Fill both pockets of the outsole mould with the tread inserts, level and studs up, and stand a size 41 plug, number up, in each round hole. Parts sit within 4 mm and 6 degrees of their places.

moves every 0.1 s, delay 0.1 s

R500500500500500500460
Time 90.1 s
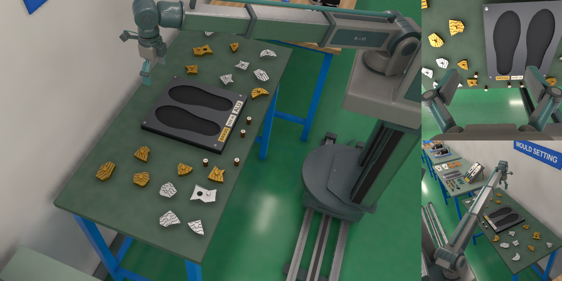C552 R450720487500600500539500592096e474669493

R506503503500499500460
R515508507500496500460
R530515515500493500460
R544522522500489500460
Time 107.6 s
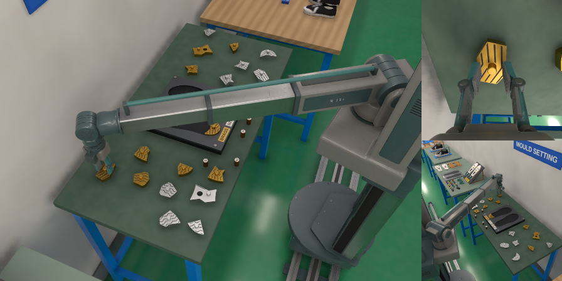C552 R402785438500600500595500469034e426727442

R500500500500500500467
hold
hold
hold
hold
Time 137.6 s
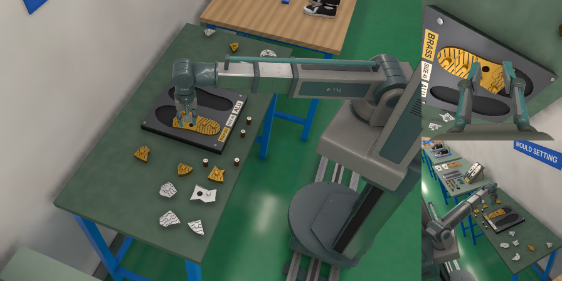C552 R477765472500600501401500486034e500710474

R547515425
R546521426499501500500
R544525430
R537527441
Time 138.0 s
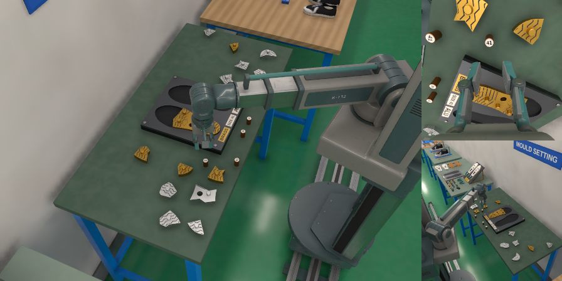C552 R491769448500600501401500487034e514713454

R529528453
R518530471
R510531485
R504528494
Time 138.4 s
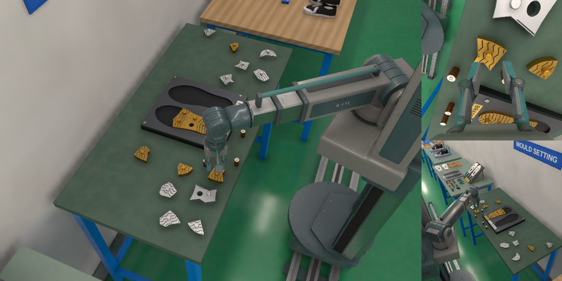C552 R500778434499600501401500487034e524720441

R501522498
hold
R500506500
hold
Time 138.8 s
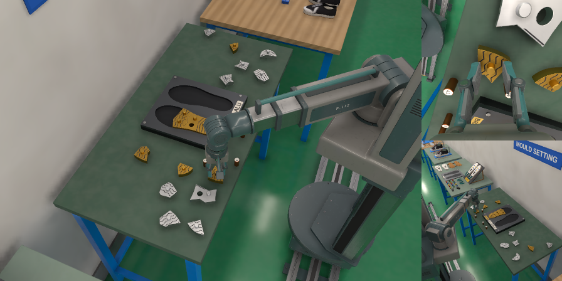C552 R500785433500600500401500487034e524726440

hold
hold
R500500500500500500466
hold
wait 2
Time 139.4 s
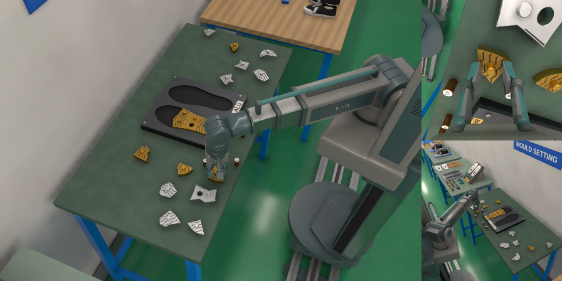C552 R500785433500600500401500487032e524727440

hold
hold
hold
hold
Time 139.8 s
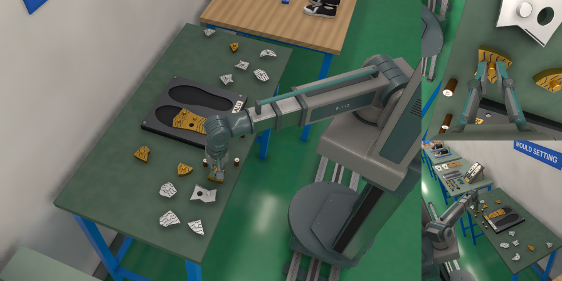C552 R500785433500600500401500487013e524727440

R500486500
R499473501500501500500
R496461507500508500500
R493457514500518500500
R487461525500531500500
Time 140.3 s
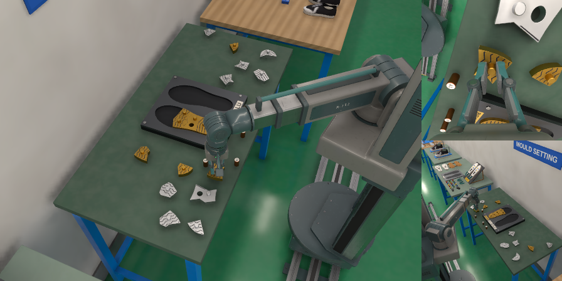C552 R500779433500600500401500489013e524722441

R482468534500542500500
R478477541500551500500
R475486545500556500500
R474492547500559500500
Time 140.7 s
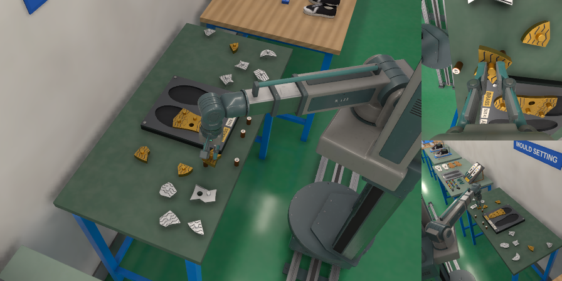C552 R495769443500600500404500528013e520713448

R474496548500560500500
R474498548500560500500
R474499548501560500500
R474499548501560500500
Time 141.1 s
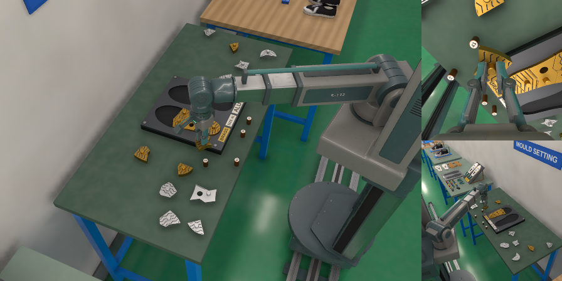C552 R487767457500600500440500580013e512712460

R474499548501560500500
R474499548500561500500
R474499548500561500500
R474499548500561500500
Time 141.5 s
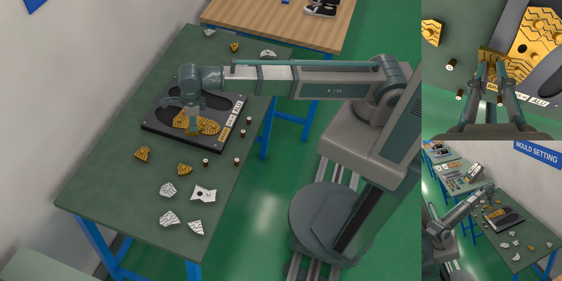C552 R479767472500600500501500600013e504711473

R474499548500560500500
R474499548500560500500
R474500548501560500500
R474503546501559500500
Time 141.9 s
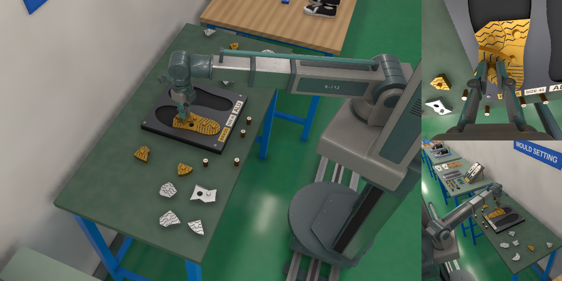C552 R471767488501600499562500578013e495711486

R476506543501556500500
R480509537500547500500
R484511529500537500500
R490508519500524501500
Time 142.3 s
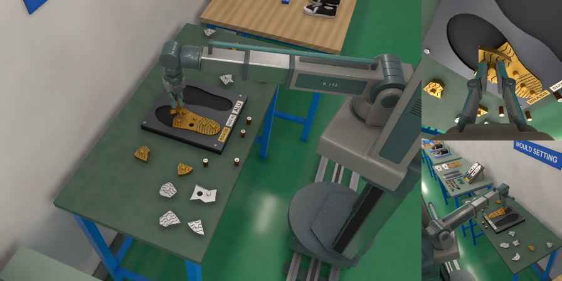C552 R463769501501600500596499529013e487713498

hold
hold
hold
hold
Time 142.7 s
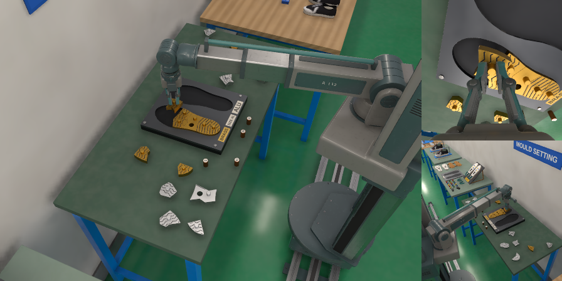C552 R460771506500600500600500508013e485715502

hold
R500506500
R500512500
R500517500
R501517500
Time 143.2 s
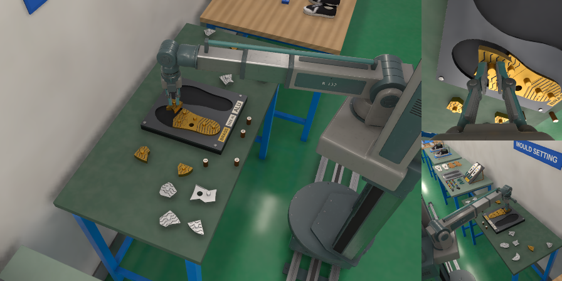C552 R460773506500600500600500508013e485716502

R501517500500499500500
R501516500
R500512500
hold
